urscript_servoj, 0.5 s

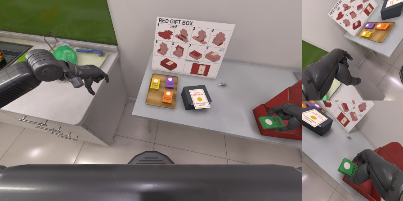R joints -38 41 57 123 68 -77 -11, 249 -507 984, 1 0 -100, 100 1 1, 29, tips 15 16 124, 15 76 125, 6 45 63, -10 43 56, -22 42 51. L joints 50 69 -54 123 68 -60 17, 408 234 1015, 0 0 -100, -82 57 0, 47, tips 15 -5 125, 15 -89 125, 6 -44 74, -10 -40 66, -22 -39 59. Torso joints 377. Base. Head 0 58. Camera 58 0 1455, 53 0 -85, 0 -100 0
servoj([-0.6564, 0.7088, 0.9932, 2.1412, 1.1832, -1.3481, -0.1973]) # right
rq_move(178) # right
set_thumb([0.015, 0.016, 0.124]) # right
set_index([0.015, 0.076, 0.125]) # right
set_middle([0.006, 0.045, 0.063]) # right
set_ring([-0.010, 0.043, 0.056]) # right
set_little([-0.022, 0.042, 0.051]) # right
servoj([0.8743, 1.1993, -0.9338, 2.1508, 1.1834, -1.0517, 0.2887]) # left
rq_move(130) # left
set_thumb([0.015, -0.005, 0.125]) # left
set_index([0.015, -0.089, 0.125]) # left
set_middle([0.006, -0.044, 0.074]) # left
set_ring([-0.010, -0.040, 0.066]) # left
set_little([-0.022, -0.039, 0.059]) # left
set_torso([0.377])
set_base([0.000, 0.000, 0.0000])
set_head([0.0000, 1.0130])

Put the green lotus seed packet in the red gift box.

servoj([-0.6119, 0.7703, 1.0335, 1.8460, 1.1794, -1.3011, -0.2963]) # right
rq_move(219) # right
set_thumb([0.015, 0.031, 0.122]) # right
set_index([0.017, 0.061, 0.122]) # right
set_little([-0.021, 0.042, 0.052]) # right
rq_move(131) # left
set_index([0.015, -0.090, 0.125]) # left
set_little([-0.021, -0.039, 0.059]) # left
set_base([0.000, 0.000, -0.0001])
